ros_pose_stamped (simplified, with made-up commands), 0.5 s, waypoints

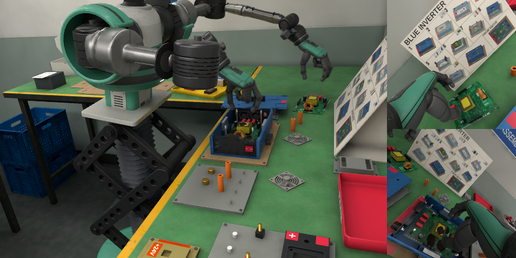R 353 42 115, 1 0 -100, 100 -2 1, 50, tips 15 14 124, 24 79 126, 6 79 126, -10 40 66, -21 39 59. L 551 373 118, 0 1 -100, -98 20 0, 50, tips 15 -14 125, 24 -80 126, 6 -80 125, -10 -41 66, -22 -39 59. Base. Camera 568 -930 492, -34 85 -41, 94 33 -8
right_pose: {position: {x: 0.3525, y: 0.0416, z: 0.1148}, orientation: {x: 0.714, y: 0.700, z: 0.000, w: 0.004}}
right_gripper: {position: 0.0501}
right_thumb: {thumb_x: 0.0154, thumb_y: 0.0141, thumb_z: 0.1244}
right_index: {index_x: 0.0240, index_y: 0.0788, index_z: 0.1257}
right_middle: {middle_x: 0.0063, middle_y: 0.0795, middle_z: 0.1259}
right_ring: {ring_x: -0.0097, ring_y: 0.0403, ring_z: 0.0659}
right_little: {little_x: -0.0209, little_y: 0.0394, little_z: 0.0595}
left_pose: {position: {x: 0.5512, y: 0.3728, z: 0.1178}, orientation: {x: -0.632, y: 0.775, z: 0.005, w: 0.006}}
left_gripper: {position: 0.0504}
left_thumb: {thumb_x: 0.0147, thumb_y: -0.0142, thumb_z: 0.1247}
left_index: {index_x: 0.0240, index_y: -0.0796, index_z: 0.1256}
left_middle: {middle_x: 0.0059, middle_y: -0.0796, middle_z: 0.1254}
left_ring: {ring_x: -0.0097, ring_y: -0.0406, ring_z: 0.0656}
left_little: {little_x: -0.0216, little_y: -0.0390, little_z: 0.0594}
base: {forward: 0.0000, left: 0.0000, turn_left: 0.000}

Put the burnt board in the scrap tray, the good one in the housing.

right_pose: {position: {x: 0.3529, y: 0.0419, z: 0.0534}, orientation: {x: 0.714, y: 0.700, z: 0.000, w: 0.003}}
right_gripper: {position: 0.0495}
right_thumb: {thumb_x: 0.0154, thumb_y: 0.0142, thumb_z: 0.1245}
right_index: {index_x: 0.0240, index_y: 0.0784, index_z: 0.1257}
right_middle: {middle_x: 0.0063, middle_y: 0.0795, middle_z: 0.1258}
right_ring: {ring_x: -0.0098, ring_y: 0.0403, ring_z: 0.0657}
right_little: {little_x: -0.0213, little_y: 0.0396, little_z: 0.0589}
left_pose: {position: {x: 0.5498, y: 0.3774, z: 0.0360}, orientation: {x: -0.638, y: 0.770, z: 0.006, w: 0.005}}
left_thumb: {thumb_x: 0.0148, thumb_y: -0.0142, thumb_z: 0.1248}
left_index: {index_x: 0.0240, index_y: -0.0797, index_z: 0.1256}
left_ring: {ring_x: -0.0097, ring_y: -0.0406, ring_z: 0.0651}
left_little: {little_x: -0.0212, little_y: -0.0389, little_z: 0.0589}
base: {forward: 0.0003, left: 0.0000, turn_left: 0.000}
